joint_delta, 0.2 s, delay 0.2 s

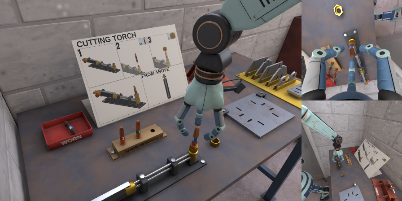R joints -28 5 122 -6 45 -114, 319 173 132, 0 0 -100, -83 56 0, 44, tips 0 -30 146, 26 15 146, -26 15 147. Torso joints 227. Base. Camera -10 422 497, 77 -28 -58, -32 -95 2

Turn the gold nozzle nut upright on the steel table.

R511457474508565803501t500499500i501501500m500500500
